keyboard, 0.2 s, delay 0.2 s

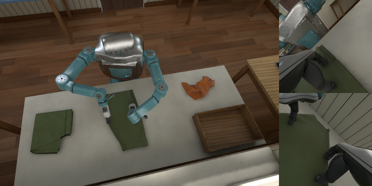R -206 1184 385, 0 100 0, 21 0 -98, 63, tips 15 8 125, 22 86 125, 4 86 125. L -16 1184 426, 0 100 0, 20 0 -98, 63, tips 15 -8 124, 21 -86 125, 4 -86 125. Base. Camera 1208, 2 89 45, 100 -3 0

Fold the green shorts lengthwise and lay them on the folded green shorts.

R> thumb 1 -1 0 index -1 0 0 middle 1 0 0 L> a1 f1 thumb 0 1 0
